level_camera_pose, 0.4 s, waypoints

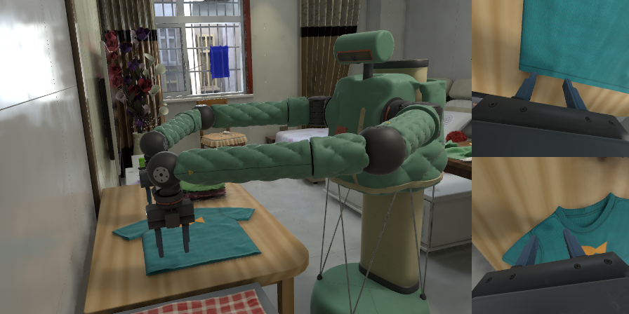R -277 441 1171, 0 100 0, 96 0 28, 50. L -176 439 843, 0 100 0, 95 0 30, 52. Camera 493, -1 24 97, 100 5 0
R431610543500600500596500528050 L456610461500600500595500530052

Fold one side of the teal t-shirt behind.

R431611543500600500596500528050 L456611461500600500596500529049
